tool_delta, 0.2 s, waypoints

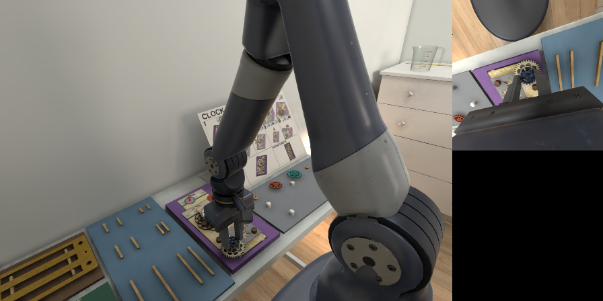R -18 476 454, 0 100 0, -77 0 -64, 31. Base. Camera 537, -3 46 89, 100 7 0

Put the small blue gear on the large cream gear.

R500500504500500500469 B500500500
